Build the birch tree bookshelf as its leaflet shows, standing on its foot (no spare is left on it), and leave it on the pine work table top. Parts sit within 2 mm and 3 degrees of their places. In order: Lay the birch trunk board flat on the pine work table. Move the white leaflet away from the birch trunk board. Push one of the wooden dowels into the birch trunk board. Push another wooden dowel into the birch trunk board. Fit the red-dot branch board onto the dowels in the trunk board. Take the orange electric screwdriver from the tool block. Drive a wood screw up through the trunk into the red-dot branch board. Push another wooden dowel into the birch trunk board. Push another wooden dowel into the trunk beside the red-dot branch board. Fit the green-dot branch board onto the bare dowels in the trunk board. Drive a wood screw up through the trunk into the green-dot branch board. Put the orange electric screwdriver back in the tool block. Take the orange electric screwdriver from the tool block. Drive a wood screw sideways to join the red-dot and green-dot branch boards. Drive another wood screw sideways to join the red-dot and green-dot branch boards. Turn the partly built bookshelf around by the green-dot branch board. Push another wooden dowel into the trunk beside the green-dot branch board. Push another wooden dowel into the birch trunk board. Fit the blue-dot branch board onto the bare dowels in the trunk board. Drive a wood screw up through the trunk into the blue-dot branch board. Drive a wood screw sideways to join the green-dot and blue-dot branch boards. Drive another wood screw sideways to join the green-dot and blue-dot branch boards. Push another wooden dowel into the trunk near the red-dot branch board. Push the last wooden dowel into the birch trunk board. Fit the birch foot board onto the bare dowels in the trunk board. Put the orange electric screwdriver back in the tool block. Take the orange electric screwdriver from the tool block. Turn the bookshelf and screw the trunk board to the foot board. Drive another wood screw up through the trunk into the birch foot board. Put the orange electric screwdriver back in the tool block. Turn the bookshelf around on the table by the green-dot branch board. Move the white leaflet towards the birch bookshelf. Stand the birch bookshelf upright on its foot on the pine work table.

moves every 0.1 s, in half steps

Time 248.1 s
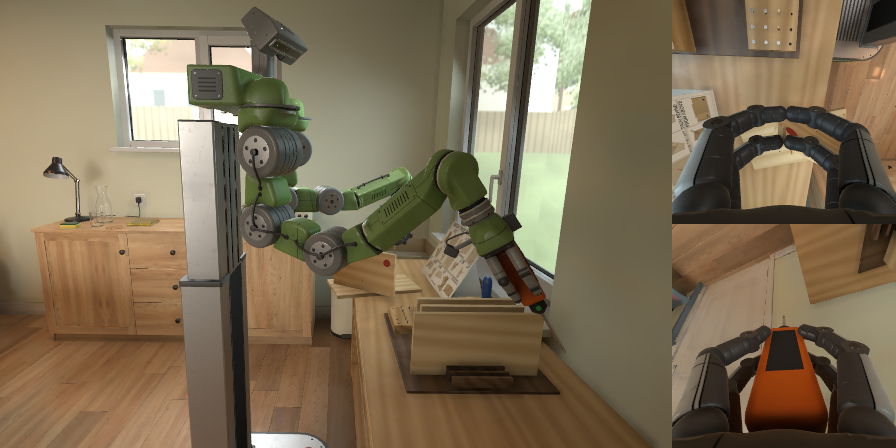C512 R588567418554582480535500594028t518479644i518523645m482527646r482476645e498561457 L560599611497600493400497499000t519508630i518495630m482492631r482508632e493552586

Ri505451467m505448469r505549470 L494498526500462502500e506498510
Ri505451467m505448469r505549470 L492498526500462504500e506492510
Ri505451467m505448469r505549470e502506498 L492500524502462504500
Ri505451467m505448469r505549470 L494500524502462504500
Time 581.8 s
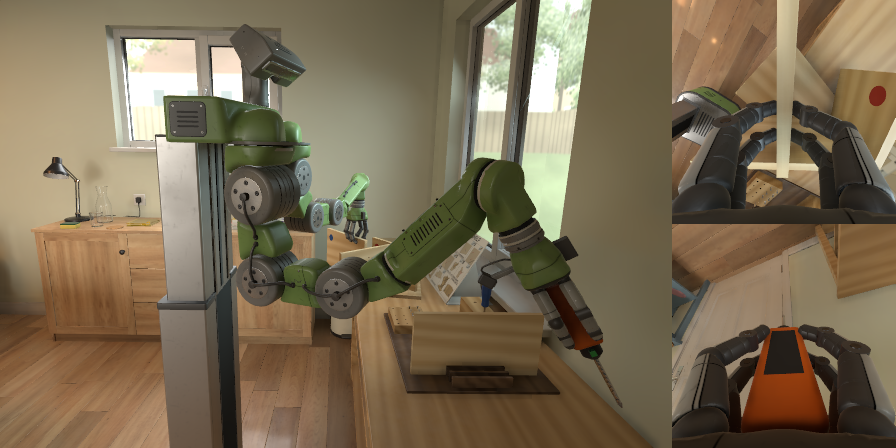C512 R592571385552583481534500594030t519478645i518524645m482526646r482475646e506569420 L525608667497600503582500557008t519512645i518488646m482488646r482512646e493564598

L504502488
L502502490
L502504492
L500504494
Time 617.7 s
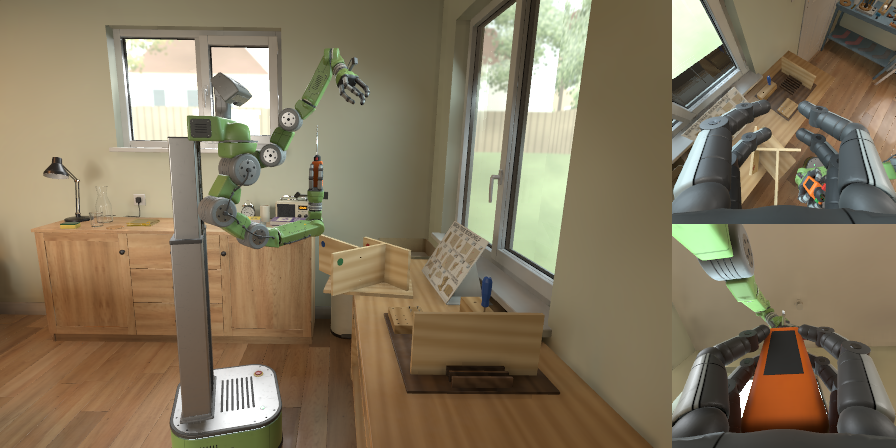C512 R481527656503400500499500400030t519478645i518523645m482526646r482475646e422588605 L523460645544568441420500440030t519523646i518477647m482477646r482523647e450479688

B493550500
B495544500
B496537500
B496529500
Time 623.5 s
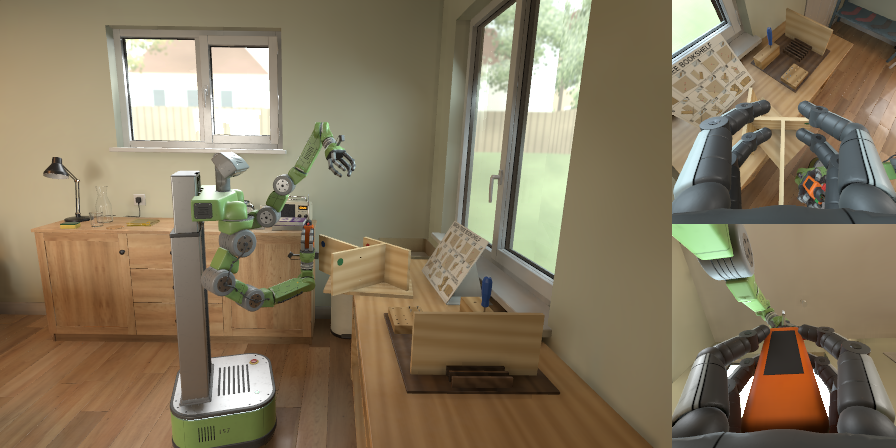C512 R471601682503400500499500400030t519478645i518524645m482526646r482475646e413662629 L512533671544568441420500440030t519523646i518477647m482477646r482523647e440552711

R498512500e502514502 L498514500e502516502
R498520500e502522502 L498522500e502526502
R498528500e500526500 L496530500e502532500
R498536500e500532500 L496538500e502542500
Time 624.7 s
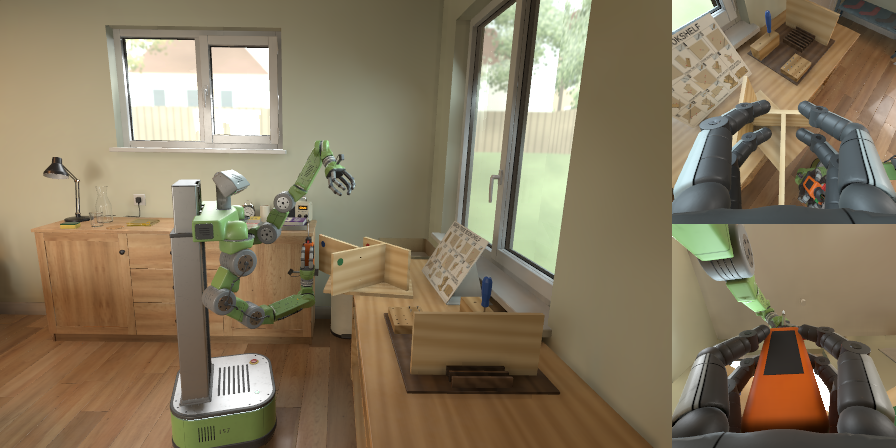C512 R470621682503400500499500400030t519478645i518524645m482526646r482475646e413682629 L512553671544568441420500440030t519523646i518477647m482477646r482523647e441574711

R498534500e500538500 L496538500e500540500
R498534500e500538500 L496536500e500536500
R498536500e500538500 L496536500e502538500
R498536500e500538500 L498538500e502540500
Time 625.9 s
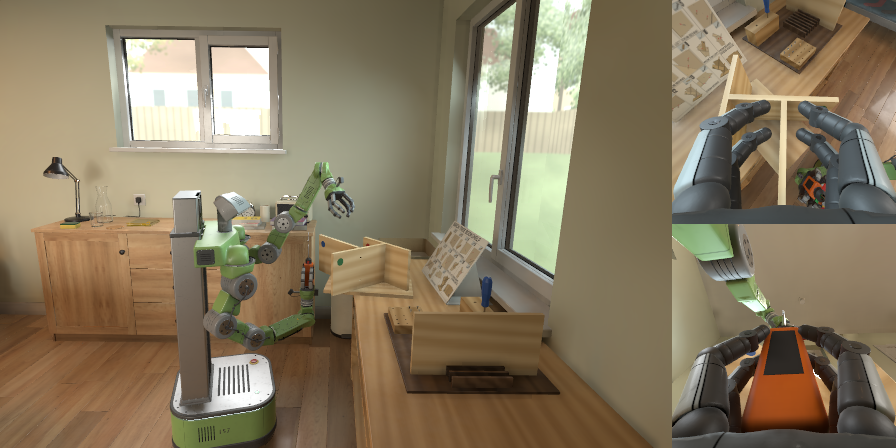C512 R470647682503400500499500400030t519478645i518524645m482526646r482475646e413706629 L512579671544568441420500440030t519523646i518477647m482477646r482523647e440599711

R498530500e500536500 L496534502e500534502
R498534500e502536500 L496538500e500538500
R498536500e500538500 L498538500e502540500
R498534500e500538500 L498534500e502536500
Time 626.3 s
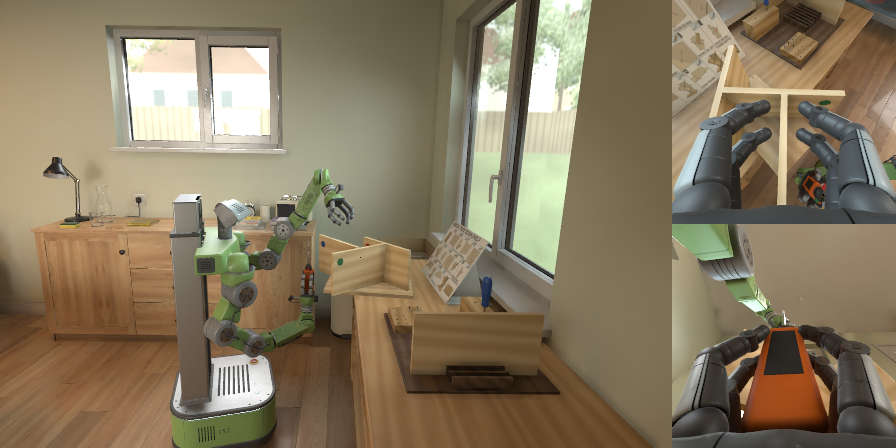C512 R470655682503400500499500400030t519478645i518524645m482526646r482475646e413714629 L512587671544568441420500440030t519523646i518477647m482477646r482523647e440607711

R498532500e502536502 L498534500e502536500
R498534500e502536502 L498536500e502538500
R500534500e502536500 L498536500e502538500
R500532500e502536500 L498532500e500534500
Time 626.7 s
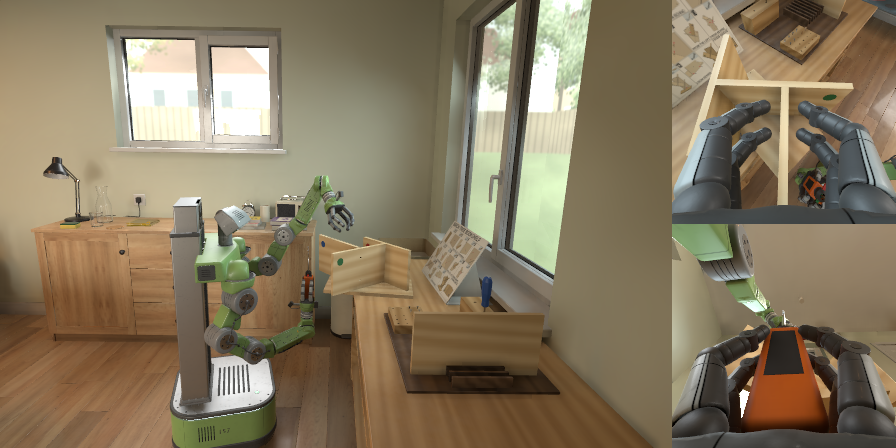C512 R470662682503400500499500400030t519478645i518524645m482526646r482475646e413722629 L512595671543568441420500440030t519523646i518477647m482477646r482523647e441614711

R498530500e500534500 L496532500e500534500
R498532500e500534500 L496534500e500536500
R498534500e500534500 L498536500e502538500
R498532500e500534500 L498532500e502534500
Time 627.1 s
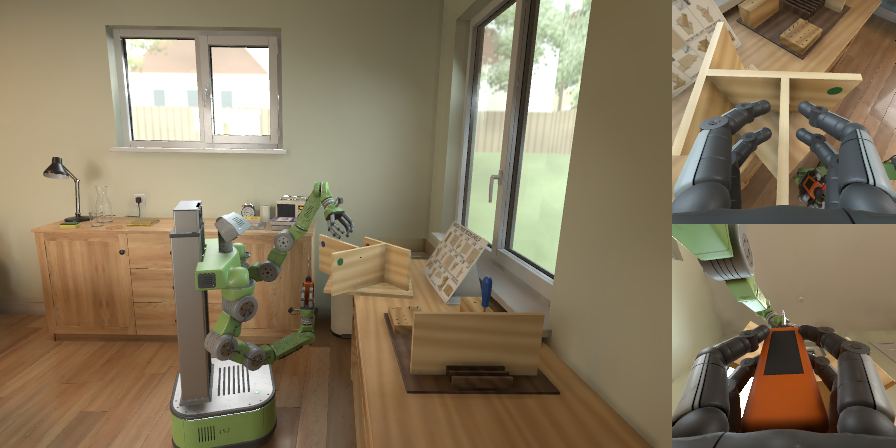C512 R470669682503400500499500400030t519478645i518524645m482526646r482475646e413729629 L512601671544568441420500440030t519523646i518477646m482477646r482523647e440622711

R498524500e502532502 L498524500e500528502
R498514500e502526502 L496516500e498518502
R498504500e502514502 L498508500e498510502
Le502504500
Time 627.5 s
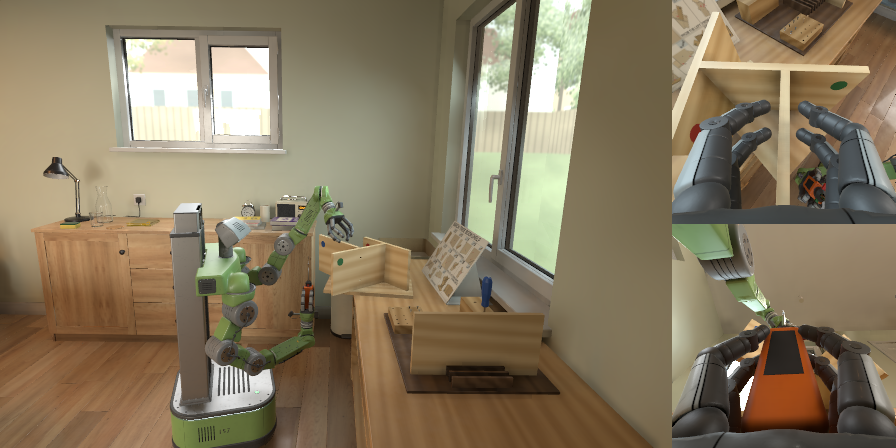C512 R470674682503400500499500400030t519478645i518524645m482526646r482475646e413735629 L512606671544568441420500440030t519523646i518477646m482477646r482523647e440625711

Re502500502 Le502502500
hold
hold
R510510522 L500506494
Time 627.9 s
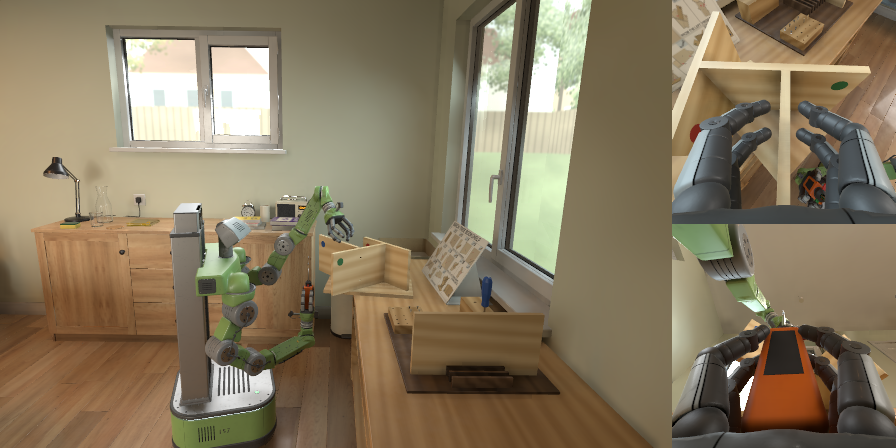C512 R470674682503400500499500400030t519478645i518524645m482526646r482475646e413735629 L512606671544568441420500440030t519523646i518477646m482477646r482523647e440625711

R522524544 L502512486
R534540556 L506518484
R540550556 L506518484
R540566538500500502500 L504522488
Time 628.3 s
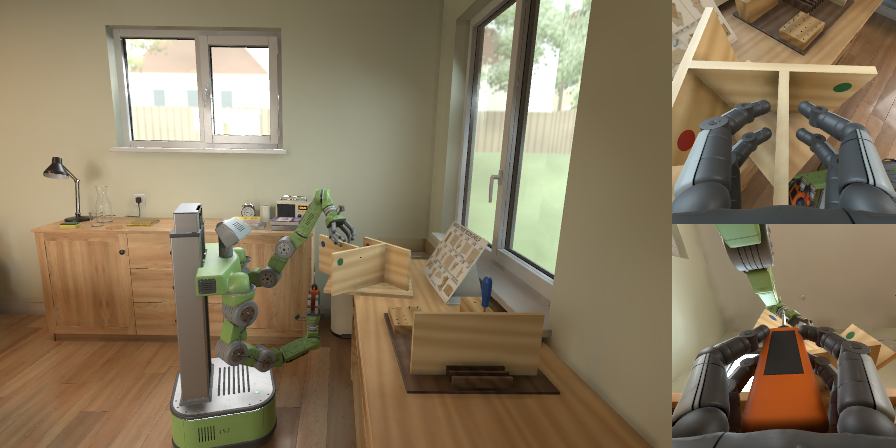C512 R478684693503400499499501400030t519478645i518524645m482526646r482475646e422736638 L514610668544568441420500440030t519523646i518477647m482477646r482523647e442629710

R538578512 L504522492
R538586490 L502522492
R540588476 L502522492
R548584466 L502522494
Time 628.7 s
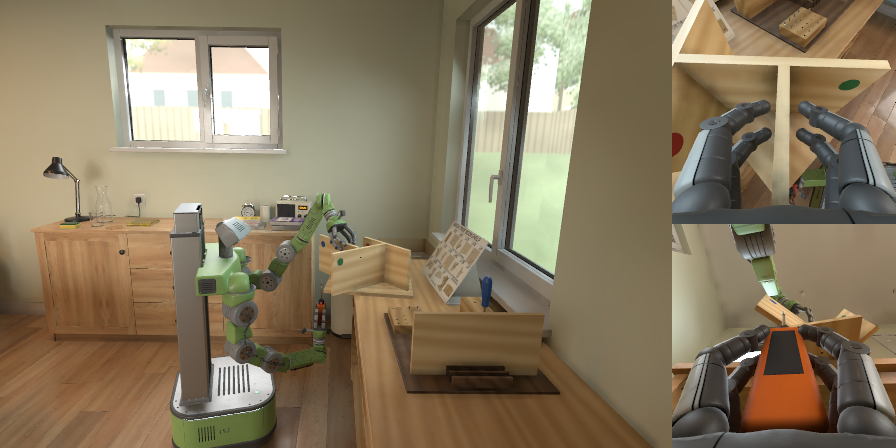C512 R487703691504400500499500400030t519478645i518524645m482526646r482475646e429740643 L515615666544568441420500440030t519523646i518477647m482477646r482523647e443634708

R556574460 L502518496
R564556452 L500512496
R568540444 L500506496t500498500i500503500m500502500r500497500
R572520434 Lt500496500i500505500m500505500r500495500
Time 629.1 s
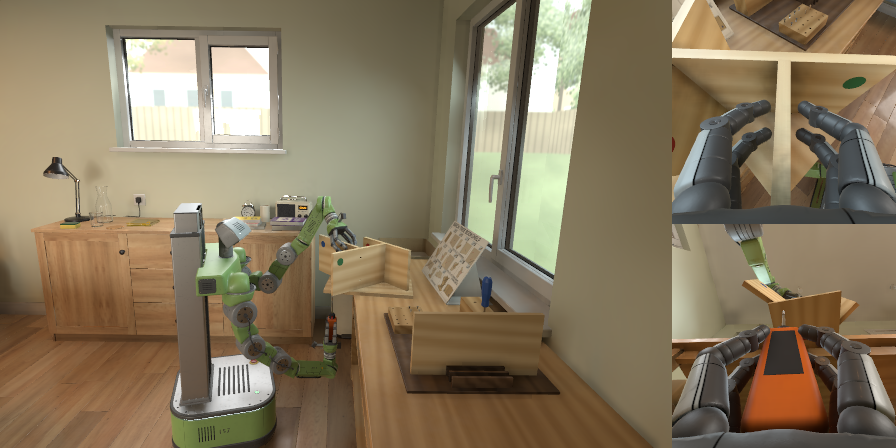C512 R501715680504400500499500400030t519478645i518524645m482526646r482475646e439742644 L516618665544568441420500440028t519522646i518478646m482478646r482522647e443637708

R572506428 Lt500496500r500495500
R566492430502500502500 Lt500496500i500505500m500505500r500494500
R556484440 Lt500496500i500505500m500505500r500494500
R538480456 Lt500496500i500505500m500505500r500494500
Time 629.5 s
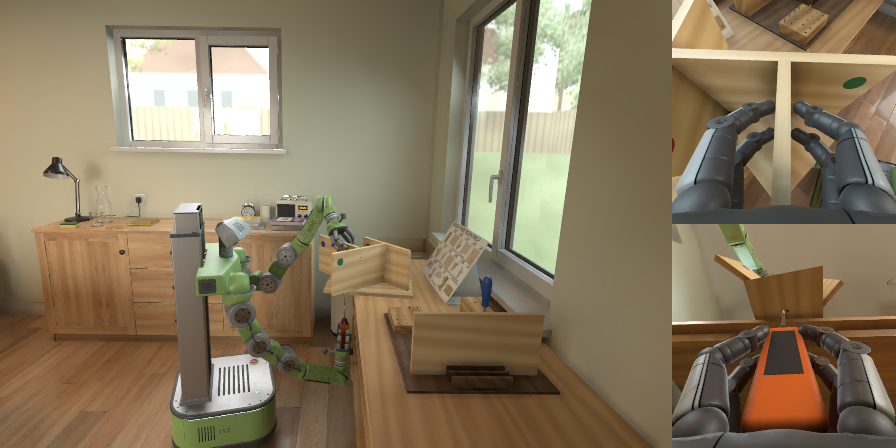C512 R513714668504400499499501400030t519478645i518524645m482526646r482475646e449740640 L516618665543568441420500440019t519517646i518483647m482483646r482516647e443637708

R522480474 Lt500496500i500505500m500505500r500494500
R508486490 L496500500t500496500i500501500m500499500r500494500
R502488496 L496500500t500496501m500499500r500499500
L498502500t500496500i500500499
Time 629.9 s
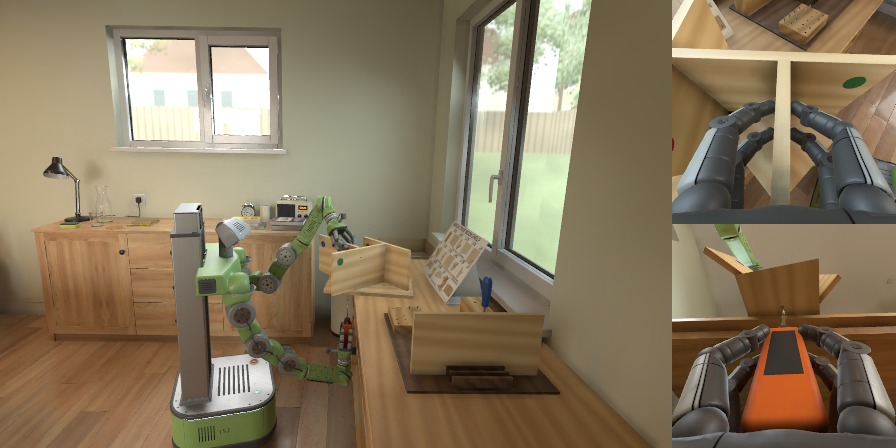C512 R516711664504400499499501400030t519478645i518524645m482526646r482475646e450739639 L515618665544568441420500440013t519513647i518484647m482483647r482513648e443637708

L498504500t500494498i500512496m500512496r500488495
L498506502t500480489i500533483m500533483r500467482
L498508502t500469478i500547466m500547466r500454464
Lt500466475i500550460m500550460r500451458
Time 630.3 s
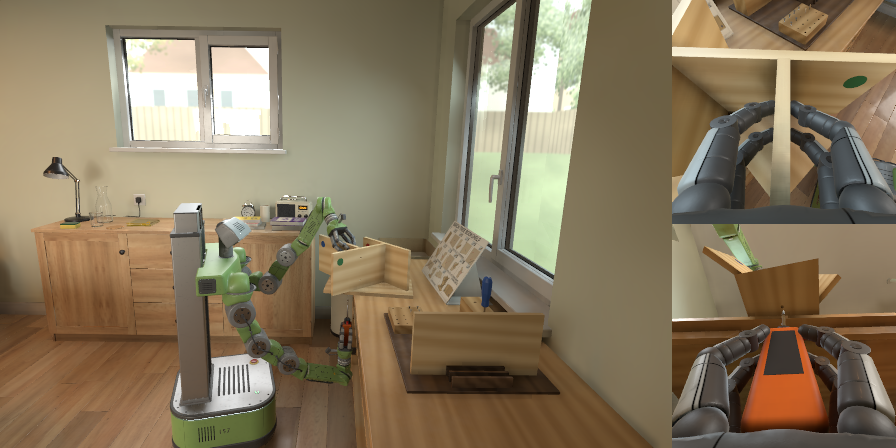C512 R516711664505400499499501400030t519478645i518524645m482526646r482475646e450739639 L515618665544568441420500440008t519510645i518486646m482486646r482510646e443638708

L498508502500500500500m500549461r500452459
Lt499467477r500452460
Lt499468477
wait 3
R500496502
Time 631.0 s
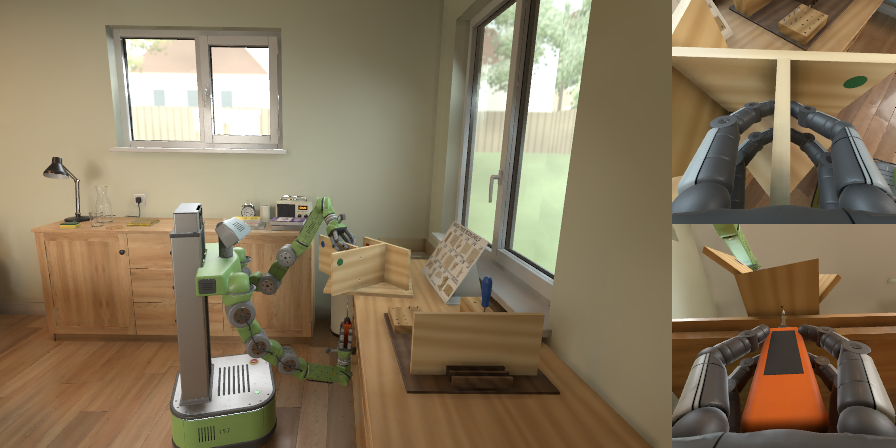C512 R516711664505400499499501400030t519478645i518524645m482526646r482475646e450739639 L515618665544568441420500440008t519510645i518486646m482486646r482510646e443639708

hold
R500496502
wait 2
R498492502t499535481i499451468m499449468r499550469
R498486502
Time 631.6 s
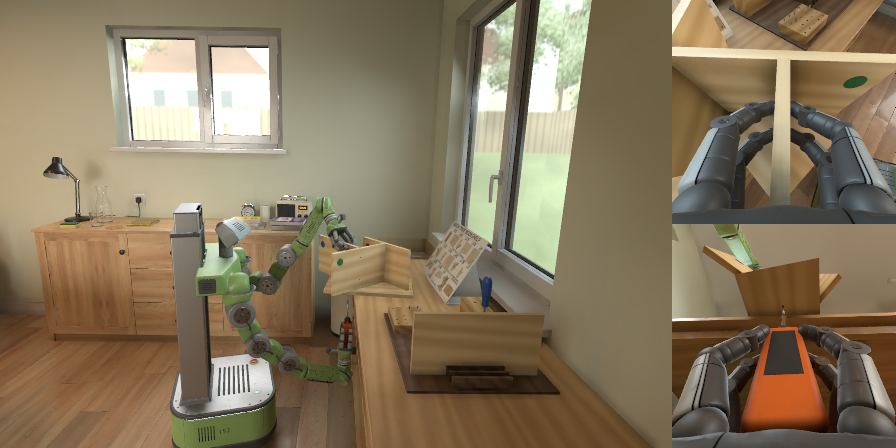C512 R516711664505400499499501400030t519478645i518524645m482526646r482475646e450739639 L515618665544568441420500440008t519510645i518486646m482486646r482510646e443639708

R498480502
R498478502
R498478504
R498478502498500498500
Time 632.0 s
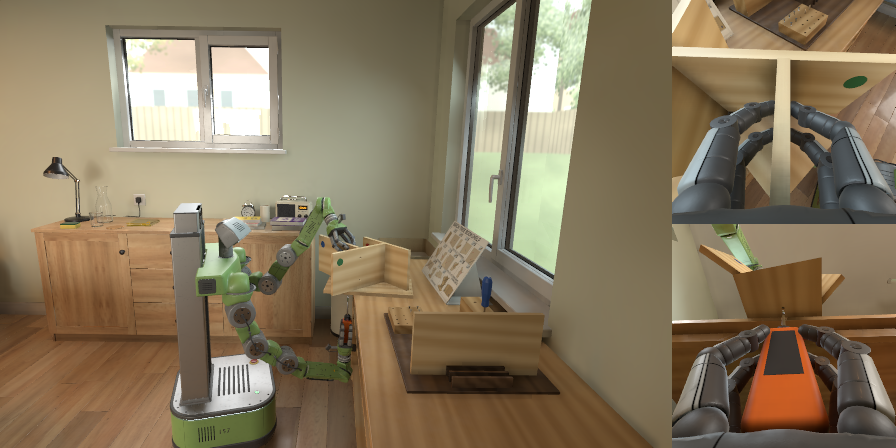C512 R516708665504400499499501400030t519478645i518524645m482526646r482475646e448738639 L515618665544568441420500440008t519510645i518486646m482486646r482510646e443639708

R498480502
R498484500
R498486500
R500486500
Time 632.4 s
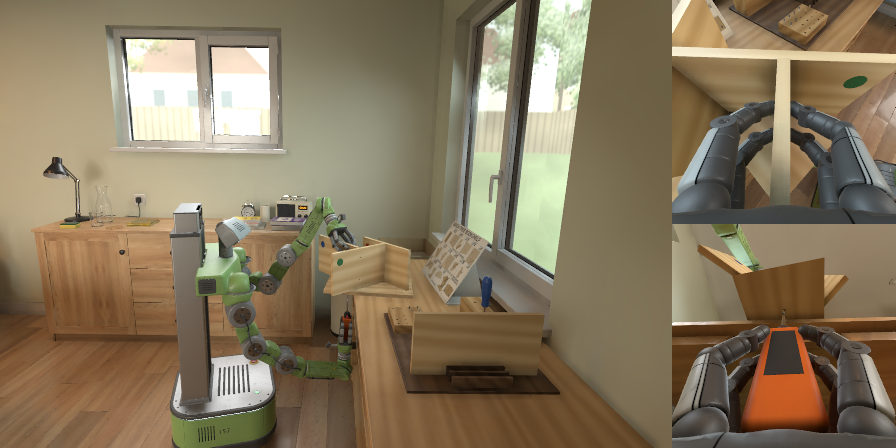C512 R516704665504400500499500400030t519478645i518524645m482526646r482475646e447738638 L515618665544568441420500440008t519510645i518486646m482486646r482510646e443639708

R500486502
R498488502
R498488500
R498486500 Lr500453461
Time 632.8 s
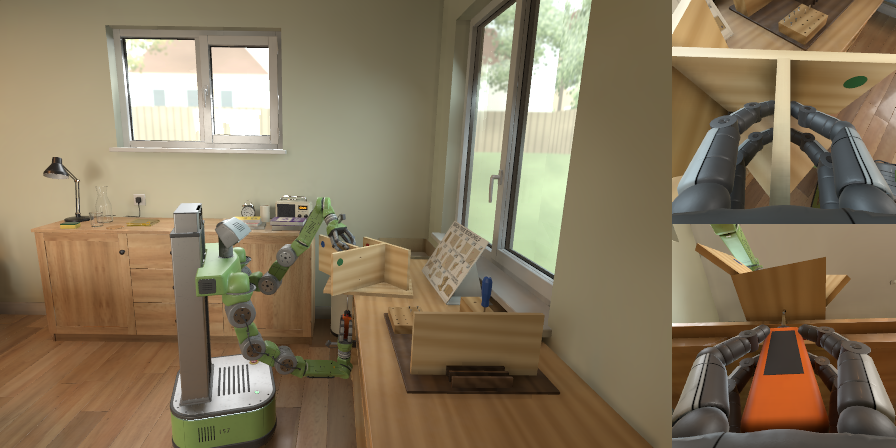C512 R516703665504400500499500400030t519478645i518524645m482526646r482475646e447738638 L515618665544568441420500440008t519510645i518486646m482486646r482510646e443639708

R498484500
R498482502
R498482502
R498490502500500500500
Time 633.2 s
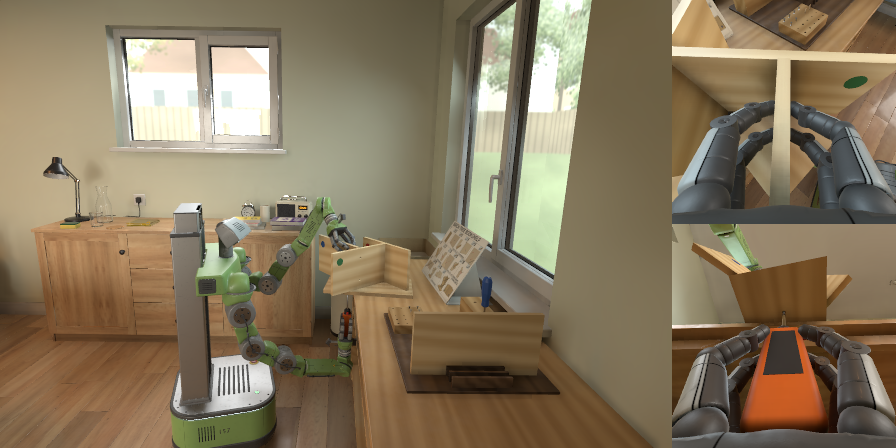C512 R516700665504400500499500400030t519477645i518523645m482526646r482475646e446738638 L515618665544568441420500440008t518510645i518486646m482486646r482510646e443639708

hold
hold
R500498500
hold
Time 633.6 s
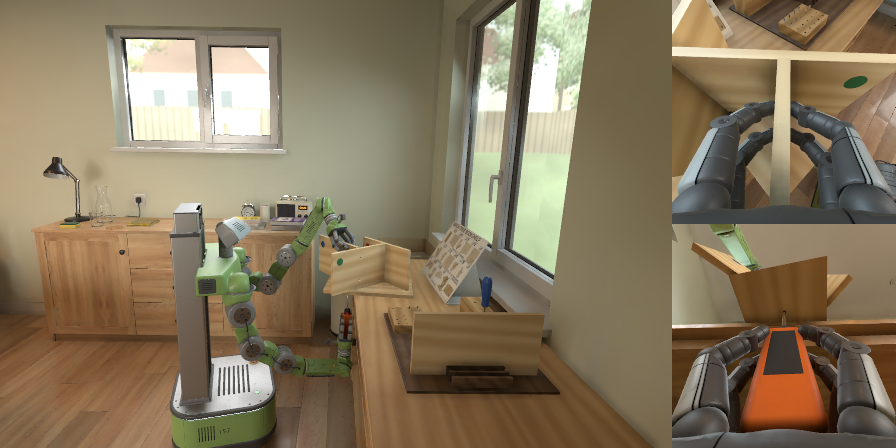C512 R516700665504400499499501400030t519477645i518523645m482526646r482475646e446738638 L515618665544568441420500440008t518510645i518486646m482486646r482510646e443639708

hold
R498494500 L500510502
R498490498 L500514502
R500488498 L500518502
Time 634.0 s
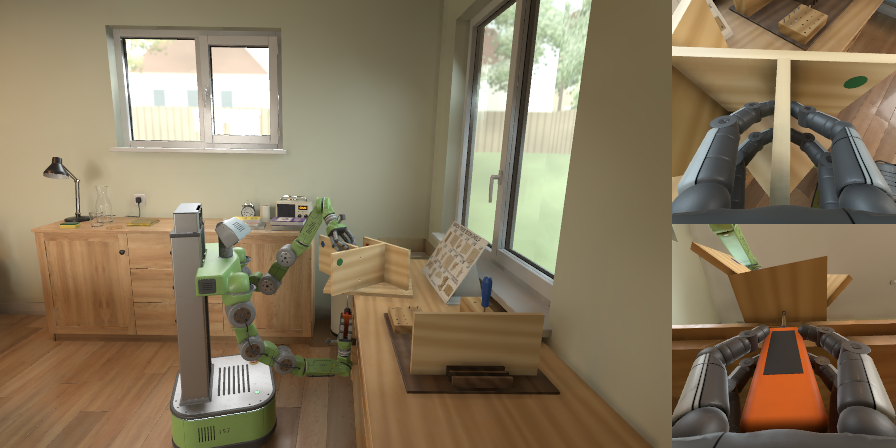C512 R516700665504400499499500400030t519477645i518523645m482526646r482475646e446738638 L515619665544568441420500440008t518510645i518486646m482486646r482510646e443639708

R500488500 L502520502
R500490500 L504522502t500467477i500549462r500452460
R500490500 L506524502
R500490500
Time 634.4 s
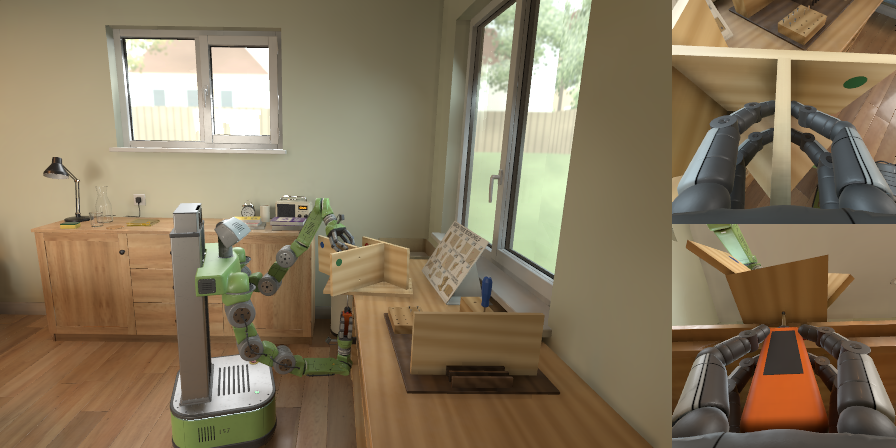C512 R516698665504400500499500400030t519478645i518523645m482526646r482475646e446737637 L514619665545567441420501440008t519510645i518486645m482486646r482510646e443640708

hold
hold
R500486500
R500480502
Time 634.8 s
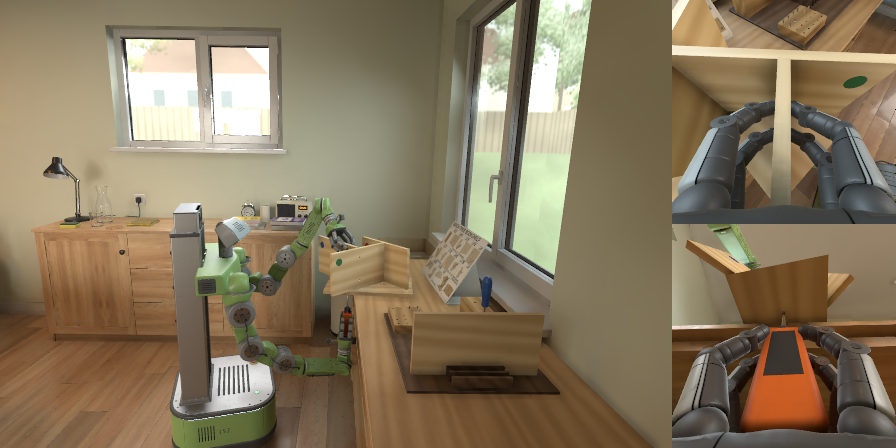C512 R516698665504400500499500400030t519478645i518523645m482526646r482475646e445737637 L514619665545567441420501441008t519510645i518486646m482486646r482510646e443640708

R500474500
R500470500i500451470
R498466500
R498464502
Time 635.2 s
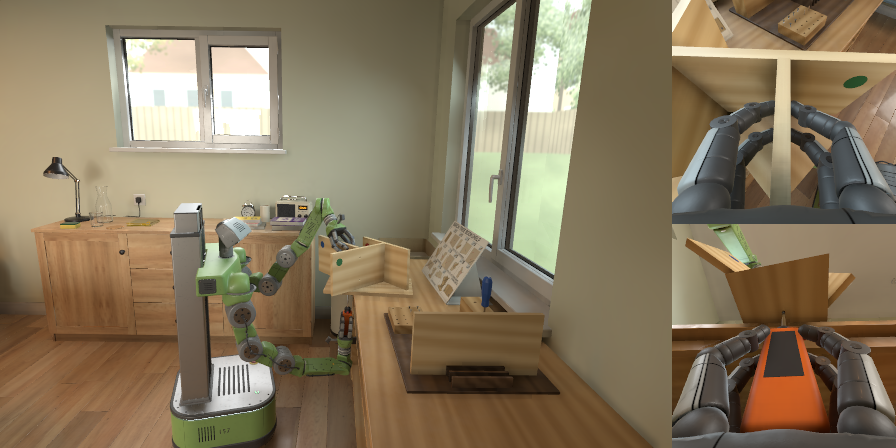C512 R516698665505400500499500400030t519478644i518524644m482526645r482475645e445738637 L515619665545567441420501440008t519510645i518486646m482486646r482510646e443640708

R500464502
R500464502
hold
hold
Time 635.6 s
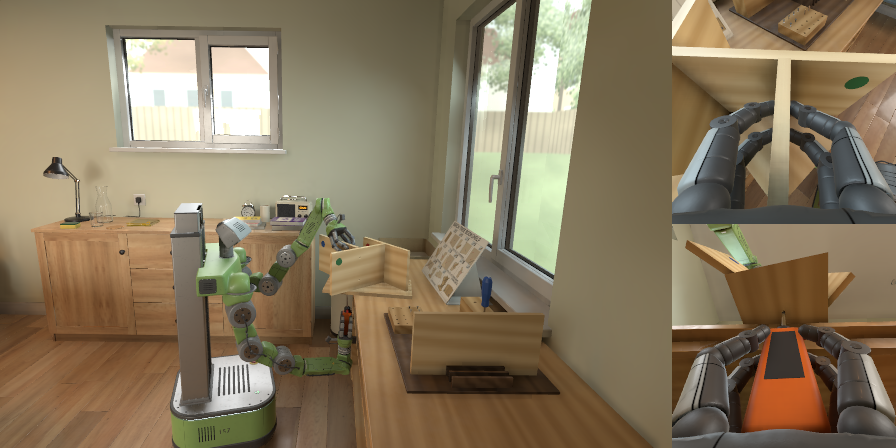C512 R516697665504400500499500400029t519478644i518524644m482526645r482475645e445737637 L515619665545567441420501440008t519510645i518486646m482486646r482509645e443640708

R500468500
R500470500
hold
hold
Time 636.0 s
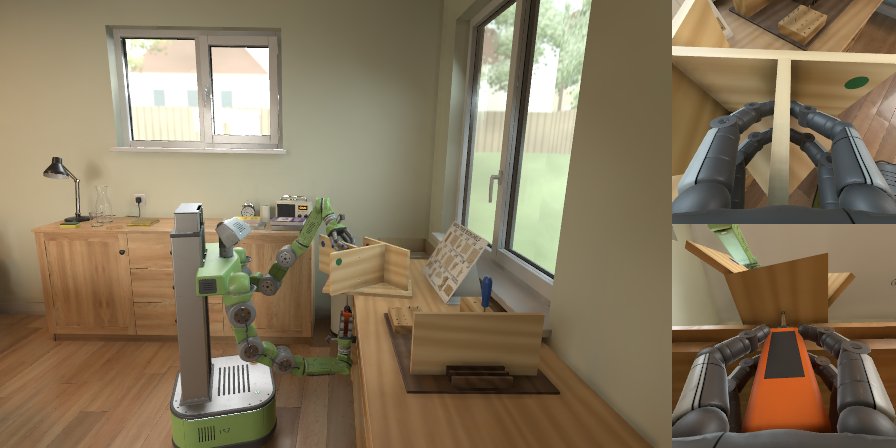C512 R516697665504400500499500400029t519478644i518524644m482526646r482475645e445737637 L515619665545567441420501441008t519510645i518486646m482486646r482509645e443640708

hold
R500470500
hold
hold
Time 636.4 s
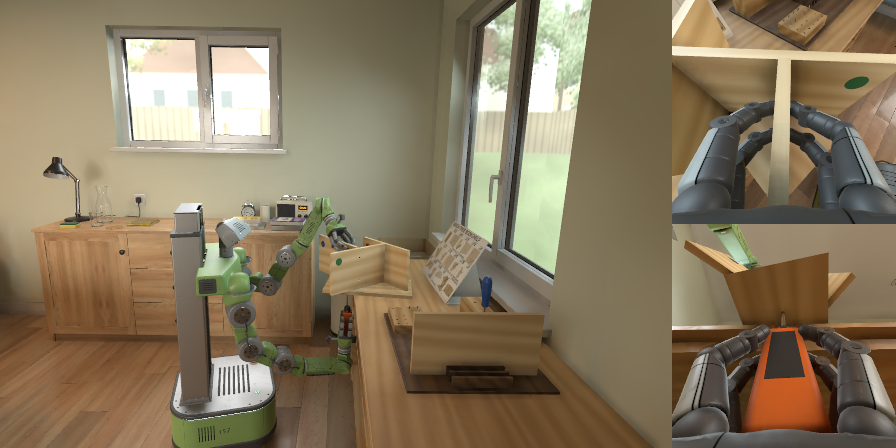C512 R516697665504400500499500400029t519478644i518524644m482526646r482475645e445737637 L515619665545567441420501441008t519510645i518486646m482486646r482509645e443640708

R500470502
hold
R500470502
hold
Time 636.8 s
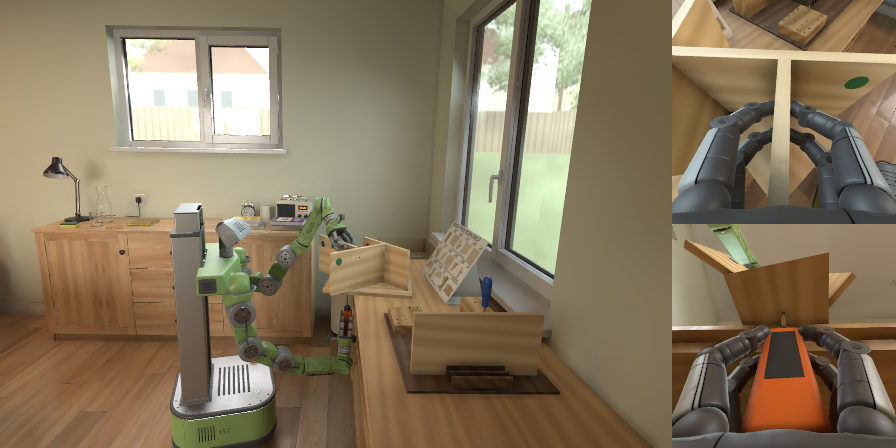C512 R516696665504400500499500400029t519478644i518524644m482526646r482475645e445737637 L515619665545567441420501441008t519510645i518486646m482486646r482509645e443640708

R500470500
hold
hold
R500470500
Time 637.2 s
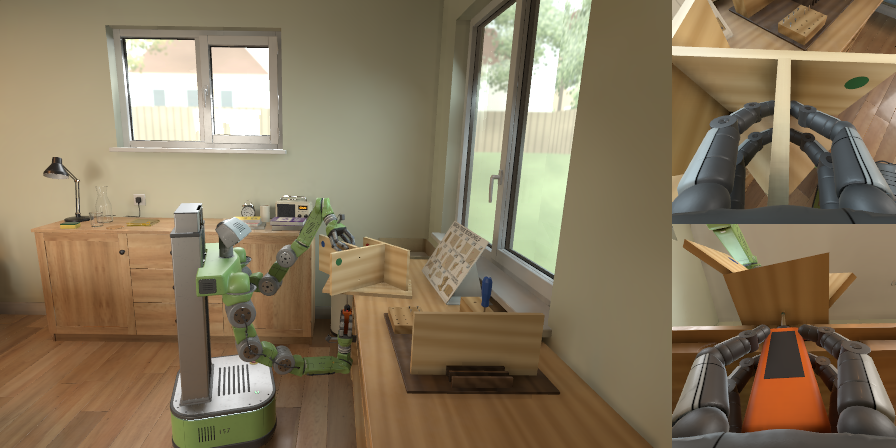C512 R516696665504400500498500400029t519478644i518524644m482526646r482475645e445737637 L515619665545567441420501441008t519510645i518486646m482486646r482509645e443640708

hold
R500470502
R500470502
hold
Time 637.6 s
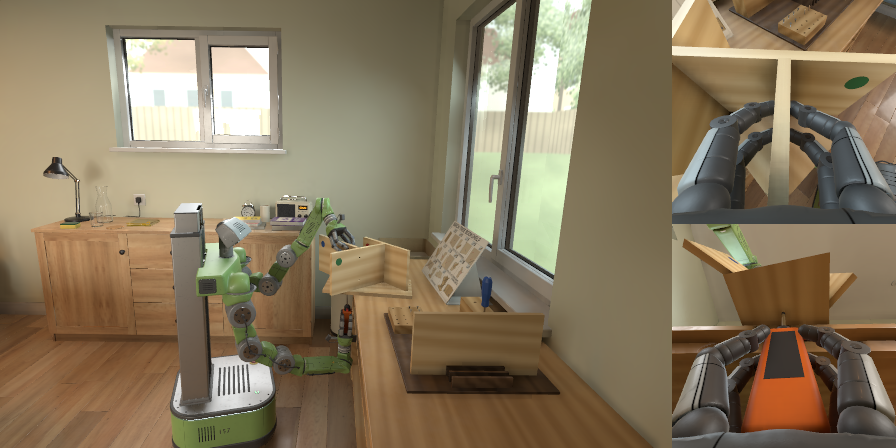C512 R516696665504400500498500400029t519478644i518524644m482526646r482475645e445737637 L515619665545567441420501441008t519510645i518486646m482486646r482509645e443640708

R500470500
R500470500
R500468500
hold
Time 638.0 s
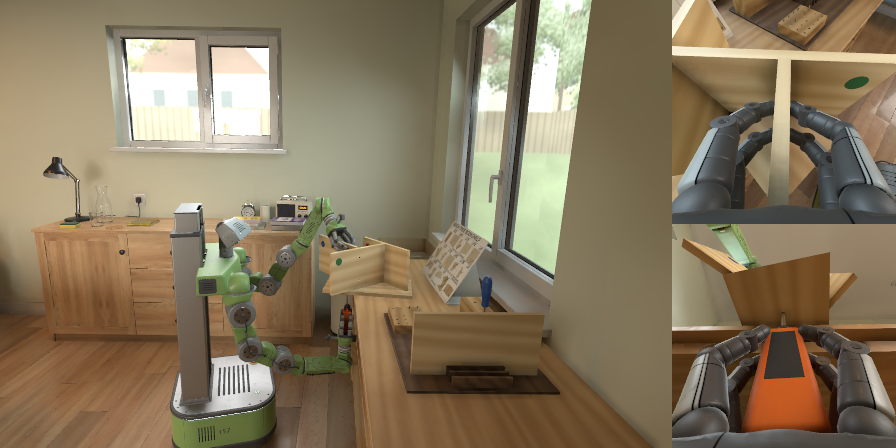C512 R516695665504400500498500400029t519478644i518523644m482526646r482475645e444737637 L515619665545567441420501441008t519510645i518486646m482486646r482509645e443640708

hold
hold
hold
R500470502
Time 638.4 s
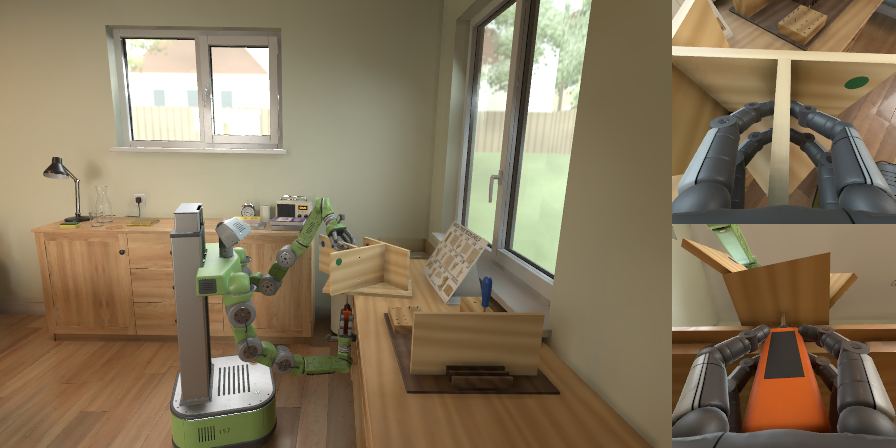C512 R516695665504400500498500400029t519478644i518523644m482526646r482475645e444737637 L515619665545567441420501441008t519510645i518486646m482486646r482509645e443640708

R500470502
R500470500
R500470500
hold
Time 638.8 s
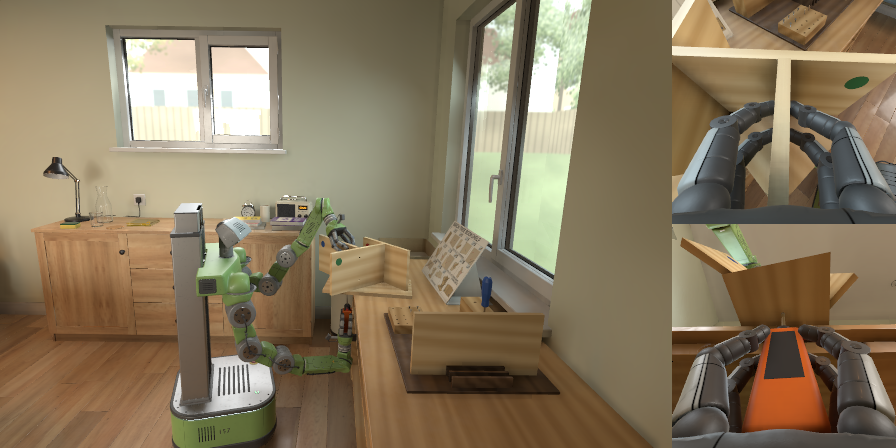C512 R516694665504400500498500400029t519478644i518523644m482526646r482475645e444737637 L515619665545567441420501441008t519510645i518486646m482486646r482509645e443640708

R500470502
hold
R500470500
R500470500
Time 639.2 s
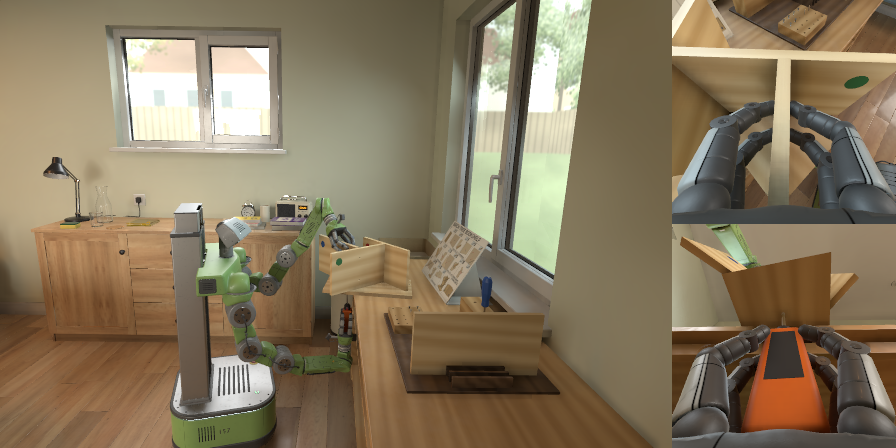C512 R516694665504400500498500400029t519478644i518523644m482526646r482476645e444737637 L515619665545567441420501440008t519510645i518486646m482486646r482509645e443640708

hold
hold
hold
hold
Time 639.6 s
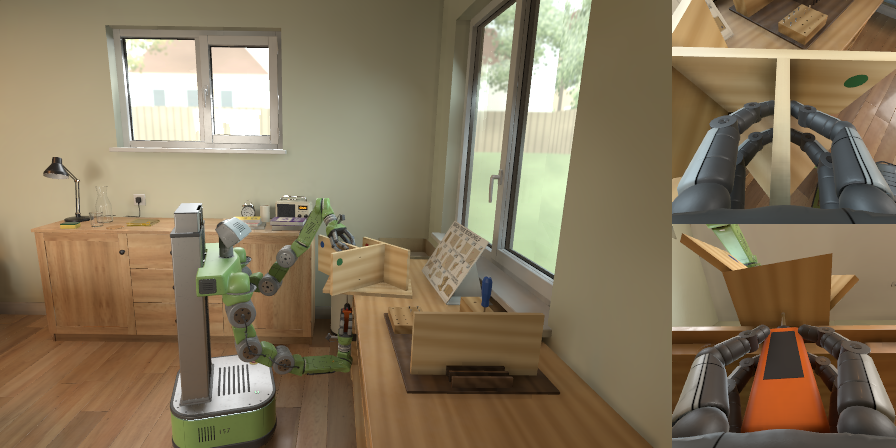C512 R516694665504400500498500400030t519478644i518523644m482526646r482476645e444737637 L515619665545567441420500440008t519510645i518486646m482486645r482510645e443640708

hold
hold
hold
hold
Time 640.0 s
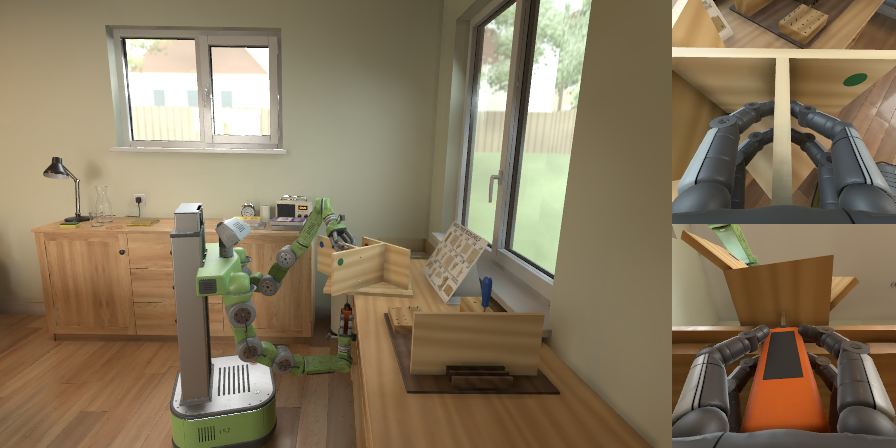C512 R516694665504400500497500400030t519477644i518523644m482526646r482476645e444737637 L515619665545567441420500440008t519510645i518486646m482486645r482510646e443640708

hold
hold
R500468502
R500470502
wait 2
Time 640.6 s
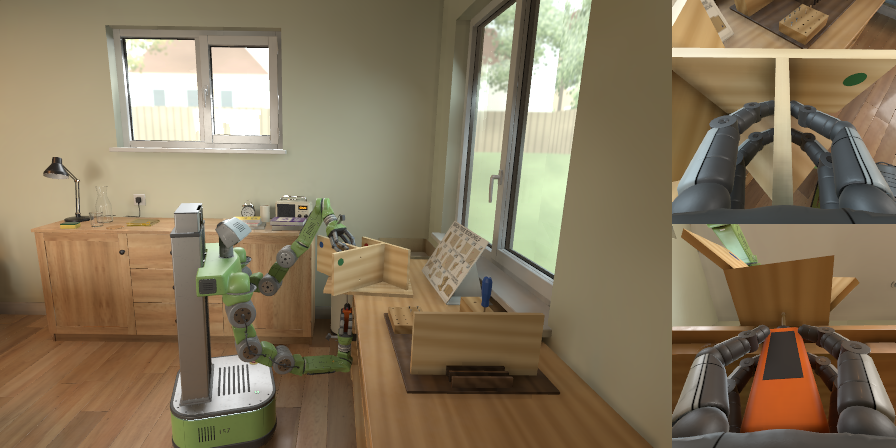C512 R516694665504400500497500400030t519477644i518523644m482526645r482476645e444737637 L515619665545567441420500440008t519510645i518486646m482486645r482510646e443640708

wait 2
L502518502
L502514502
L502510502
L502506502
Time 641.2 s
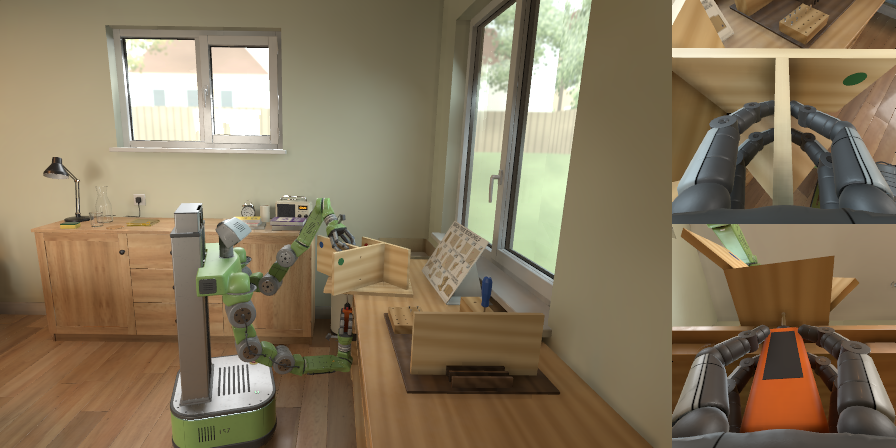C512 R516694665504400500497500400030t519478644i518523644m482526645r482476645e444737637 L515619665544568441420500440008t519510645i518486646m482487645r482510646e443639708

R498474500 L502504500
R498482500 L500502500
R498490502 L500500500
R500496502 L498496502
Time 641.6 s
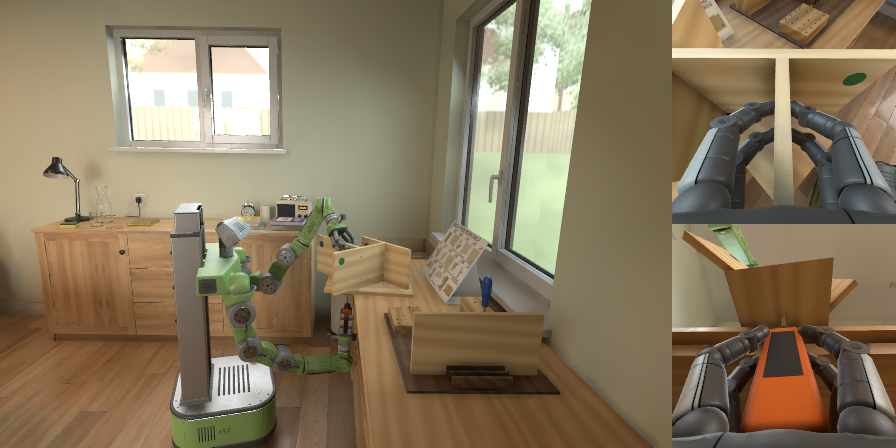C512 R516694665503400499498501400030t519477644i518523644m482526646r482475645e444737637 L516618665544568442420499440008t519510645i518486646m482487645r482510646e443638708

R500506502 L498494502
R498514500 L496492502t500474484i500540474m500539475r500460472
R498526500 Lt500490496i500516494m500515494r500484493
R498540502 Lt500501500i500500501m500500501r500499500
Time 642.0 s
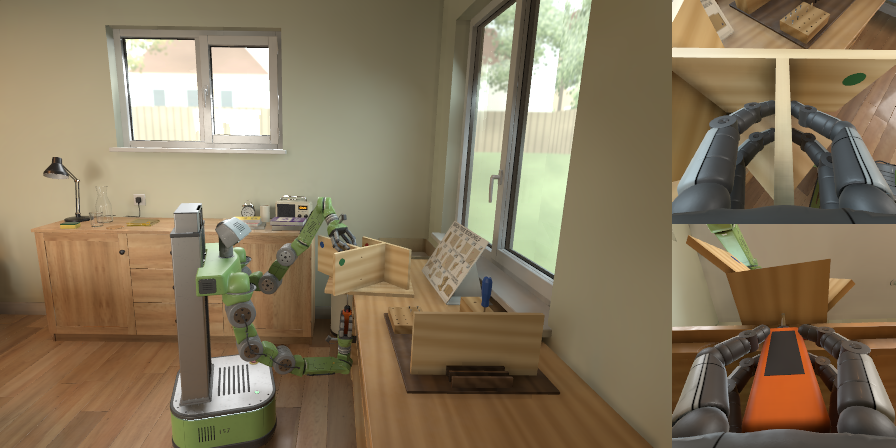C512 R516698665504400500499500400030t519478644i518524645m482526646r482475645e445737637 L516619665544569442420499440009t519511646i518486646m482486646r482511647e443638708

R498540502 Lt500501500i500499500m500499500r500501500
R498536500 Lt500501499i500499499m500499499r500501499
R498526500 Lt500502499i500499499m500499499r500501499
R498516504 L496496502t500506500i500496499m500496499r500506499e508502500
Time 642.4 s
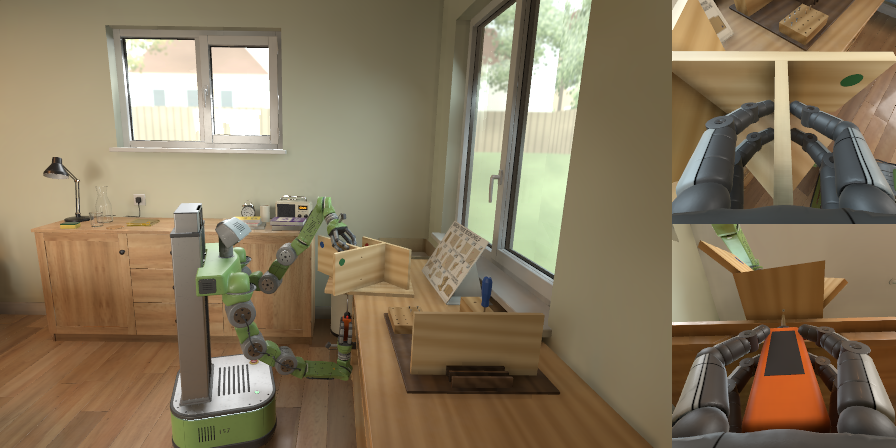C512 R516705665504400500499500400030t519478644i518524645m482526646r482475645e447738638 L516618665544568441420500440014t519513645i518483646m482483646r482513646e443637708

R490510524 L494486504t500509501i500493500m500492500r500510500
R480506548502498500500 L492476508i500492500m500491500
R464502570 L490466510t500505501i500497501m500496501
R450498578502498498500 L490460512
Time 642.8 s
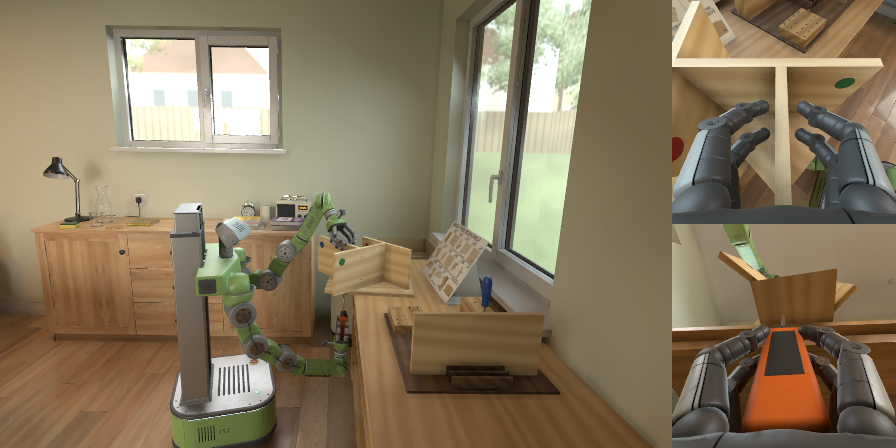C512 R511707676504400498500502400030t519478644i518524645m482526646r482475645e446739642 L514612667544568441420500440030t519522646i518476647m482475646r482522646e443633709

R436488576 L488458512
R424476570 L488460512t500501500i500501500m500501500
R418468558500498500500e468508504 L492470508m500501500e500476506
R414460550 L494480504
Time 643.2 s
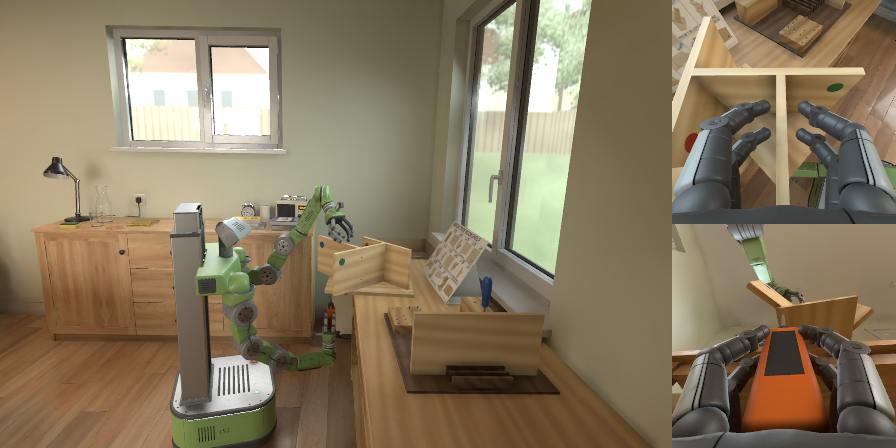C512 R495702689503400497502503400030t519478644i518524645m482526646r482475645e437740646 L513605669543568441420500440030t519523646i518477647m482477647r482523647e441625710

R414450542 L498490502
R416444534
R430432522
R444426506
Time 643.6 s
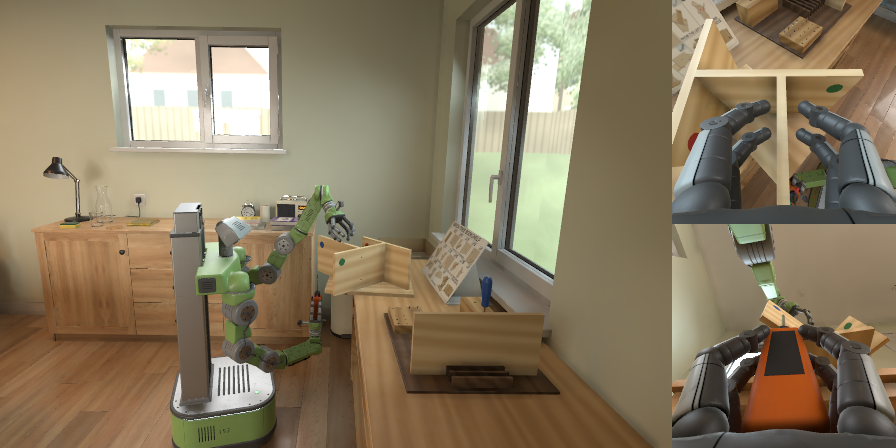C512 R479690696504400497502503400030t519478644i518524645m482526646r482475645e425740642 L513605669544568441420500440030t519523646i518477647m482477647r482523647e441624710

R460422480498500498500
R472424456
R478434438498500498500
R478448434498500498500
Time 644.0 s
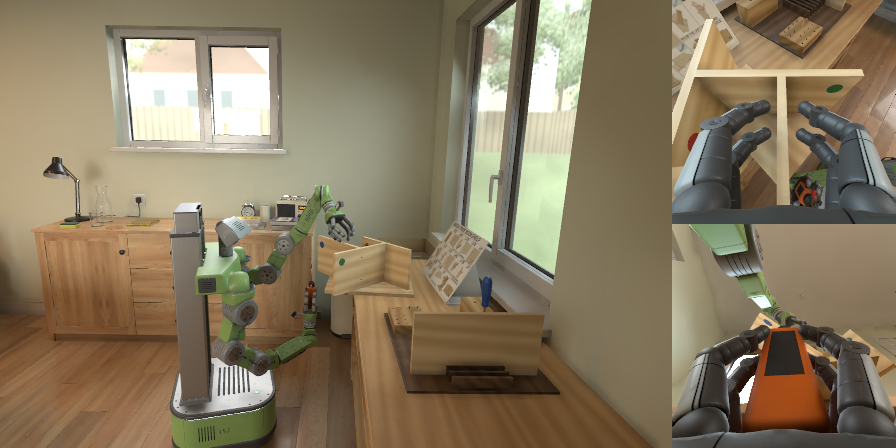C512 R473676686504400499502501400030t519478644i518524645m482526646r482475645e417738634 L513605669544568441420500440030t519523646i518477647m482477647r482523647e441624710

R482464446
R486476464
R492488484
R498496496500500500500
